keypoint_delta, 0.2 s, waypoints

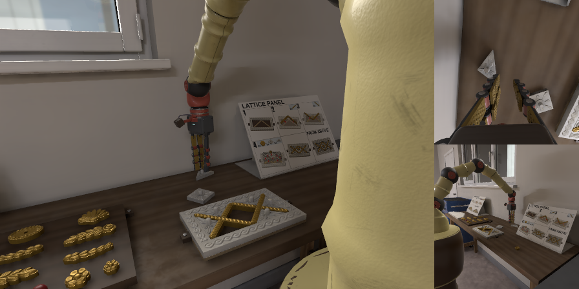R -66 295 785, 0 100 -1, 64 0 -77, 28. Base. Camera 1160, -1 27 96, 100 5 0

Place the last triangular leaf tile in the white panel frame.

R490505550499500501502501504 B500500500
